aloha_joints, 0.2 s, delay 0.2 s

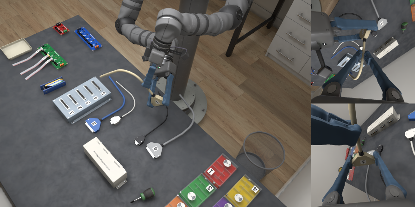R joints 27 17 -39 107 3 -77 -64, 681 -123 140, 94 -4 -34, -27 -69 -67, 68. L joints 76 -17 -48 49 80 -114 -7, 655 -174 219, 26 -20 -95, 96 -8 28, 7. Camera 1351 -134 1073, -58 0 -82, -11 99 8
[1.319, -0.297, -0.838, 0.855, 1.393, -1.994, -0.130, 0.06, 0.464, 0.296, -0.678, 1.864, 0.050, -1.350, -1.119, 0.55]

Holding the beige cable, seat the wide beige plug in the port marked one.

[1.319, -0.297, -0.838, 0.856, 1.394, -1.995, -0.129, 0.36, 0.464, 0.296, -0.678, 1.864, 0.051, -1.351, -1.120, 0.47]
